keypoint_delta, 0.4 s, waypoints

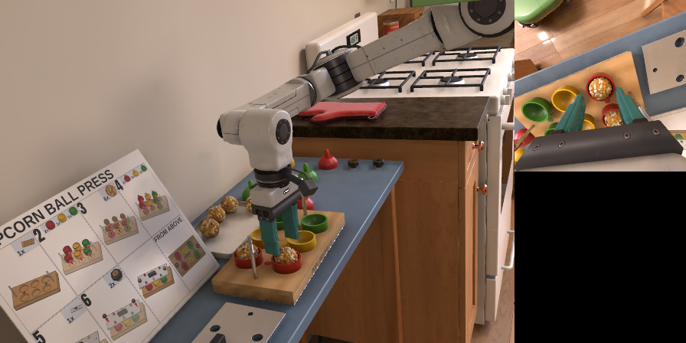R -23 510 937, 0 100 0, -60 0 -80, 56. Base. Camera 598, -5 36 93, 99 14 0

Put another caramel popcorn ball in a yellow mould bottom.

R413478607513500496489500501
